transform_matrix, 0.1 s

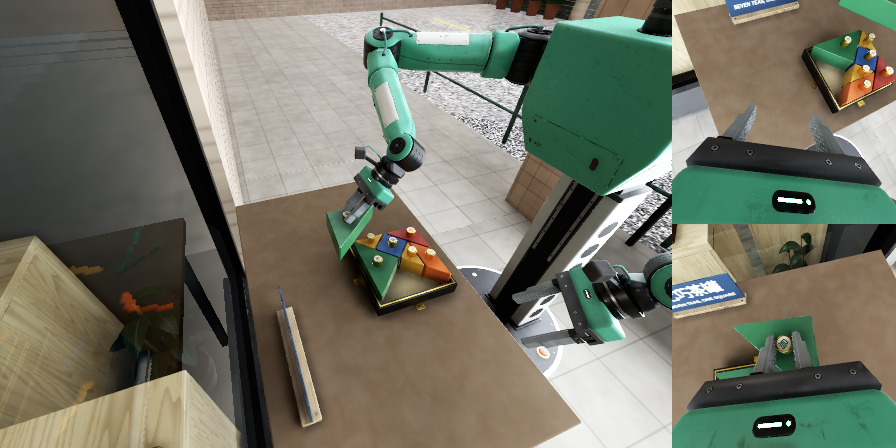R 651 -123 171, 67 -4 -74, -5 -100 1, 24. L 463 271 185, 53 -37 -76, -57 -82 0, 80. Base. Camera 881 412 682, -25 -68 -68, -94 35 0
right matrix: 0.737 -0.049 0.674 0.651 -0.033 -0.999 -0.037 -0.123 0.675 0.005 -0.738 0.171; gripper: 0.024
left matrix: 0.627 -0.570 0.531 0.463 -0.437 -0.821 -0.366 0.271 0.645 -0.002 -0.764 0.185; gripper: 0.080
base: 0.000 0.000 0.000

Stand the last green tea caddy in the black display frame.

right matrix: 0.723 -0.205 0.659 0.625 -0.147 -0.979 -0.143 -0.085 0.675 0.007 -0.738 0.176; gripper: 0.000
left matrix: 0.616 -0.592 0.520 0.458 -0.453 -0.806 -0.381 0.295 0.645 -0.001 -0.764 0.189
